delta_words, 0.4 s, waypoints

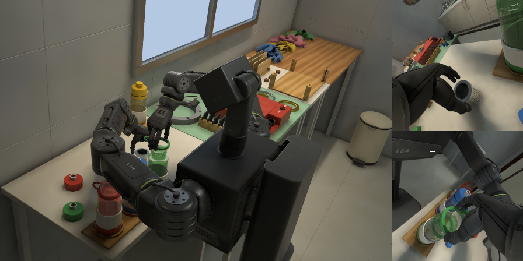R -23 728 1116, -1 100 0, -45 0 -89, 62, tips 12 3 105, 20 77 105, 5 77 105, -9 35 47, -18 35 43. L -88 863 1254, 0 100 -1, -88 0 -48, 60, tips 12 -3 105, 20 -75 105, 5 -75 105, -8 -34 56, -18 -32 50. Base. Camera 1736, 7 51 86, 99 -13 0

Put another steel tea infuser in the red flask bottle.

R right 1 down 17 near 2 close 15t501518500i500491501m500491499r500500500l500500500 L down 7 close 29t500491500i500511500m500511500r500500499l500500500 B500500500
